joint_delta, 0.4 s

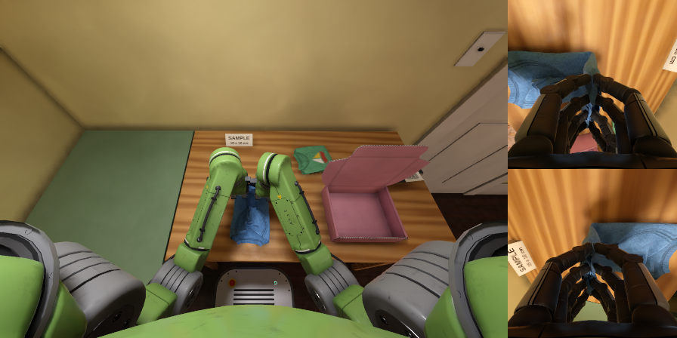R joints -28 -29 57 93 127 134 -22, 420 -30 116, 26 8 -96, -97 3 -26, 0, tips 19 -6 148, 18 9 146, -18 5 148, -18 -11 148. L joints -24 -26 53 96 50 -136 -107, 429 47 116, 26 -9 -96, 96 -3 26, 1, tips 19 7 147, 18 -9 145, -18 -8 147, -18 8 148. Torso joints 721. Base. Head 0 57. Camera 102 0 754, 54 0 -84, 0 -100 0

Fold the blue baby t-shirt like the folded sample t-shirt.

Rt500531479i500461473m500458468r500544469 L497499502499500498504499t500469480i500537475m500541469r500458468 E500500
